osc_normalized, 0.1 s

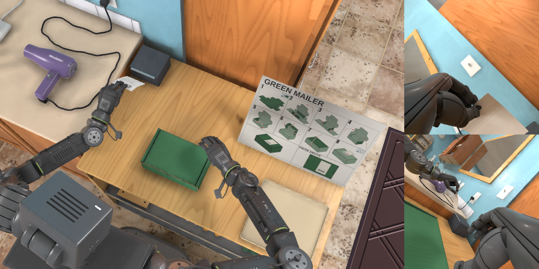R 495 -106 925, 29 50 -82, 41 70 58, 46, tips 13 10 104, 18 69 106, 3 68 105, -10 69 102, -23 71 92. L 580 245 957, 91 -1 -42, -42 0 -91, 0, tips 12 -38 103, 20 -45 105, 5 -45 105, -8 -36 47, -18 -35 43. Base. Camera 86 -252 2230, 33 13 -94, 41 -91 2

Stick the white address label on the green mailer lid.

[0.000, 0.000, 0.000, 0.000, 0.000, 0.000, -0.15, 0.000, 0.000, 0.000, 0.000, 0.000, 0.000, 0.000, 0.000, 0.000, 0.000, 0.000, 0.000, 0.000, 0.000, 0.000, -0.052, -0.122, 0.001, 0.002, -0.009, 0.000, 1.00, 0.000, 0.000, 0.000, 0.000, 0.000, 0.000, 0.000, 0.000, 0.000, 0.000, 0.000, 0.000, 0.000, 0.000, 0.000, 0.000, 0.000, 0.000]
